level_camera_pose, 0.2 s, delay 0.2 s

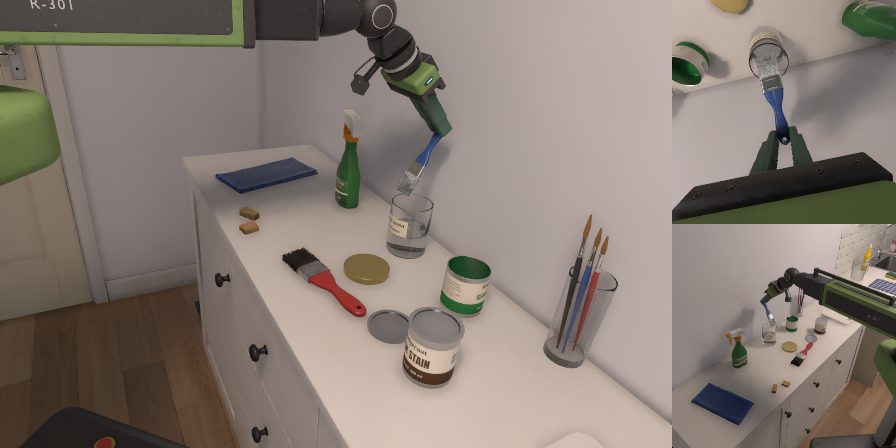R 212 249 870, 59 75 30, -45 0 89, 20. Camera 515, 3 48 88, 100 -6 0
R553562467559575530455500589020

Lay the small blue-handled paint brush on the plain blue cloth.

R540557481564567538430532564001
